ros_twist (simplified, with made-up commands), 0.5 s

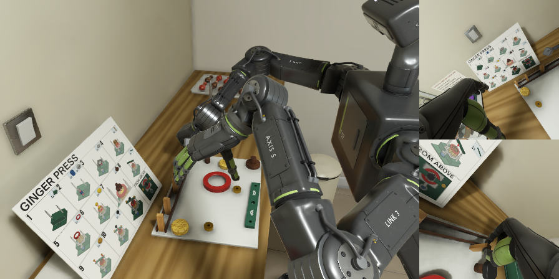R 557 -204 90, -13 -27 -95, 90 -44 0, 0, tips 15 36 124, 16 57 125, 6 44 65, -9 41 57, -21 40 52. L 449 197 307, 0 0 -100, -100 0 0, 96, tips 15 12 123, 21 -106 124, 4 -106 125, -13 -107 122, -28 -104 102. Base. Camera 385 726 736, 9 -84 -54, -99 -11 -1

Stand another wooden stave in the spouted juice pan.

right_twist: {linear: {x: 0.032, y: -0.153, z: 0.092}, angular: {x: 0.00, y: 0.02, z: -0.03}}
right_gripper: {position: 0.000}
right_thumb: {thumb_x: 0.000, thumb_y: 0.000, thumb_z: 0.000}
right_index: {index_x: 0.000, index_y: 0.000, index_z: 0.000}
right_middle: {middle_x: 0.000, middle_y: 0.002, middle_z: -0.003}
right_ring: {ring_x: -0.001, ring_y: 0.005, ring_z: -0.002}
right_little: {little_x: -0.001, little_y: 0.002, little_z: -0.002}
left_twist: {linear: {x: 0.000, y: 0.001, z: 0.000}, angular: {x: 0.00, y: 0.00, z: 0.00}}
left_gripper: {position: 0.096}
left_thumb: {thumb_x: 0.000, thumb_y: 0.000, thumb_z: 0.000}
left_index: {index_x: 0.000, index_y: 0.000, index_z: 0.000}
left_middle: {middle_x: 0.000, middle_y: 0.000, middle_z: 0.000}
left_ring: {ring_x: 0.000, ring_y: 0.000, ring_z: 0.000}
left_little: {little_x: 0.000, little_y: 0.000, little_z: 0.000}
cmd_vel: {linear: {x: 0.000, y: 0.000}, angular: {z: 0.000}}
